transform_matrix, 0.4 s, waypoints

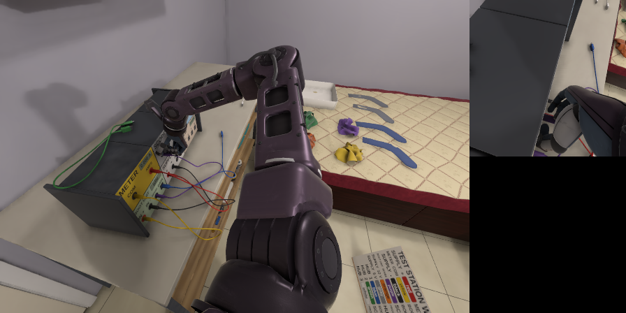R 481 -378 935, 33 62 -71, 7 -76 -64, 12, tips 13 22 91, 14 57 92, 6 36 62, -8 34 54, -18 33 47. Base. Head -65 44. Camera 84 -78 1366, 30 -64 -70, -91 -42 0
matrix: 0.941 0.069 0.333 0.481 -0.165 -0.764 0.624 -0.378 0.297 -0.642 -0.707 0.935; gripper: 0.012; thumb: 0.013 0.022 0.091; index: 0.014 0.057 0.092; middle: 0.006 0.036 0.062; ring: -0.008 0.034 0.054; little: -0.018 0.033 0.047
base: 0.000 0.000 0.000
head: -1.135 0.777

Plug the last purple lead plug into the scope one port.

matrix: 0.940 0.070 0.335 0.479 -0.163 -0.768 0.619 -0.381 0.300 -0.637 -0.710 0.938; thumb: 0.015 0.023 0.090; index: 0.014 0.056 0.091; middle: 0.005 0.036 0.063; ring: -0.008 0.034 0.055; little: -0.017 0.033 0.049
